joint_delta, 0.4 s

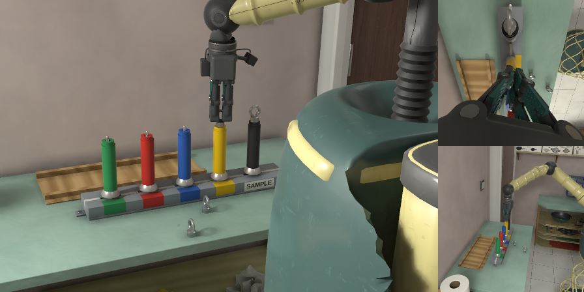R joints 125 25 55 95 122 72 161, 774 -63 201, 0 0 -100, -95 30 0, 5. Torso joints 552. Base. Camera -543 506 709, 85 -37 -38, -39 -92 2

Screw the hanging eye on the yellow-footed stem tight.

R501499499501501499508532 B500500500
